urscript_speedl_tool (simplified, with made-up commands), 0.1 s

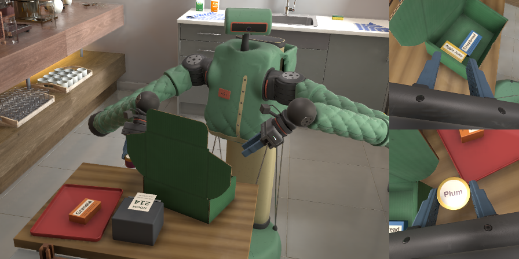R -202 755 1428, -23 77 -59, -93 1 37, 46. L 182 644 1293, -74 66 8, 11 1 99, 40. Base. Camera 884, 1 41 91, 100 -3 0

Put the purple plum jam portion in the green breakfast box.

right: speedl(in_tool([0.015, -0.218, -0.039, -0.15, 0.01, 0.18]), a=5)
right: rq_move(157)
left: speedl(in_tool([0.000, 0.000, 0.000, 0.00, 0.00, 0.00]), a=5)
left: rq_move(162)
set_base([0.000, 0.000, 0.00])
